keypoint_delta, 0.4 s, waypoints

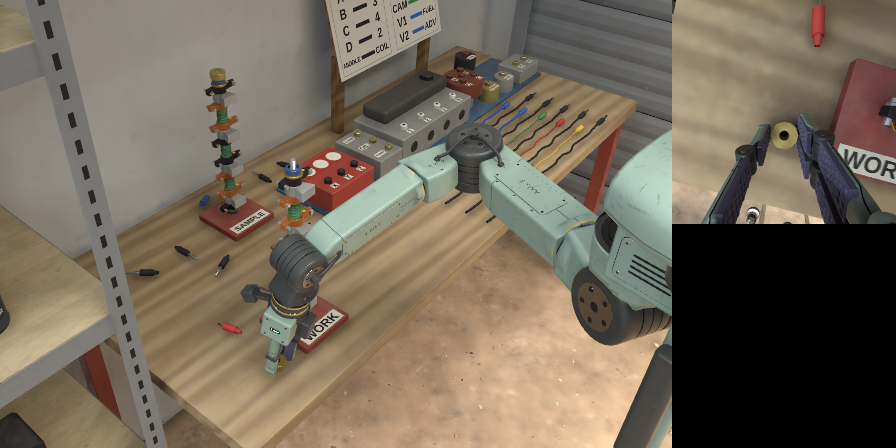R -101 929 826, -19 98 10, 42 -1 91, 31. Base. Camera 1674, 0 61 79, 100 0 0

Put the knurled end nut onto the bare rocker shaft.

R520347503489497515490496504 B500500500
